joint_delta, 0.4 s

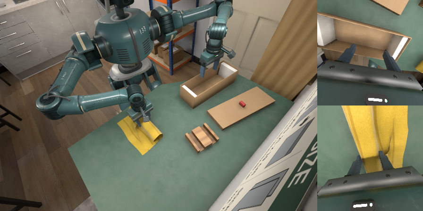R joints 87 37 -97 116 -96 83 -112, 387 -112 43, 0 1 -100, 18 -98 -1, 50. L joints 115 70 -106 122 -78 93 -123, 368 290 161, 0 0 -100, 10 -99 0, 80. Torso joints 326. Base. Camera 812 -191 700, -57 23 -79, 48 88 -9

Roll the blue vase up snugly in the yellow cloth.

R449585549508554394407497 B500500500
